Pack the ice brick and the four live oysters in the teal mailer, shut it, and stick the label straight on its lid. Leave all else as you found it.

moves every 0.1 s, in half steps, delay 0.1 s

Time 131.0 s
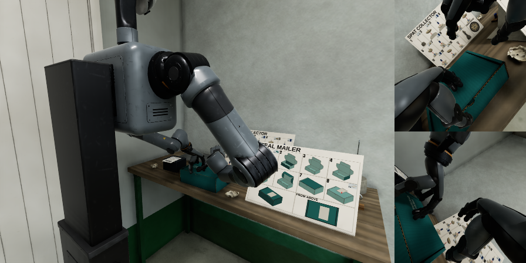C510 R525583505529567568491431572076t517500624i528593625m506593625r487540566e535542372 L500601519499600500421499438063t516493624i527413625m506413624r487459566e393530513

R543442434499508524500e506466421 L478432520507498487500t500499500i500502500m500504500
R556426409498510531500 L456428538514494477500t501497500i500502500m500501499
R558426404498510534500 L431454556518490470500t500499500i500501500m500502500
R558432406495510534500 L414480567519488471500t500498500i500501500e401474462
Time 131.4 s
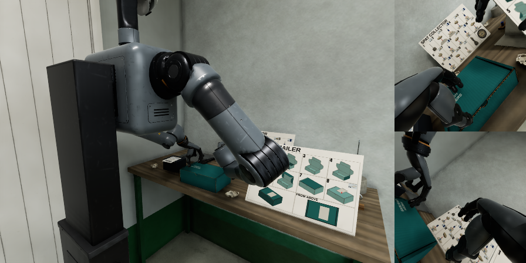C510 R534573493521572566505432573076t517500624i528593625m506593625r487540566e537535358 L495590524508600505423510437059t517492624i527416625m506417625r487459566e383525514

R558440409494510533500 L407498575521486475500t500491500i500505500m500506500r500500499e411478454
R552452422495506526500 L406510579519482480500t500497500i500504500m500502500r500501500e424486447
R539462435496504518500 L403514576519478482500t500493500i500504500m500504499e438496444
R538466437495504517500 L397516574519476485500t500501500i500501500m500501500r500500501e446500443
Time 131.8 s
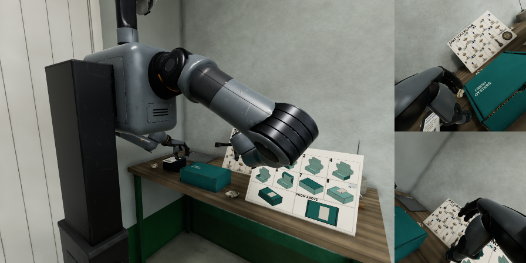C510 R546560473508578562526438574076t517500624i528593625m506593625r487540566e538516339 L476588540525594521434533432049t517486624i527419625m506421625r487459566e363520504

R539464432495504517500 L394520571519476488500t500496500i500502500m500503500e456506445
R546458417492504517500 L393526567520476491500t501488498i499507499m500506499r500500498e468508450
R551450405489502517500 L397532559518476492500t500499500i500501500m500499500r500501500e478510457
R554450397488502519500 L432524537513484495500t500503500r500500501e489508473
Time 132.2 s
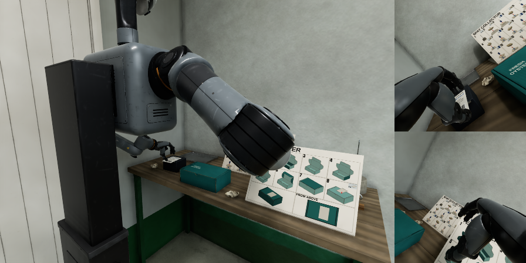C510 R555551456499581558536446576076t517500624i528593625m506593625r487540566e521516328 L453592557528588539451548428042t517482624i526423625m506424624r487460566e354520493

R551452397488502519500 L473510513r500500501
R536468430490502513500 Lm500499500
R516488474
hold
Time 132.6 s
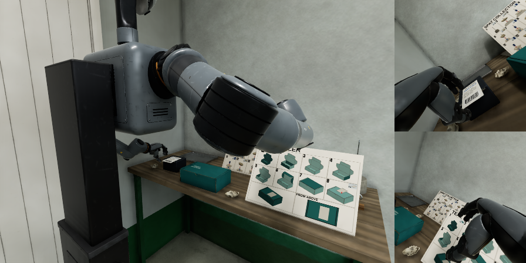C510 R565542436490585551543457580076t517500624i528593625m506593625r487540566e513506320 L444594562527585546457553427046t517484624i526422625m506422624r487460567e352521490

hold
R499500501
hold
L506508506
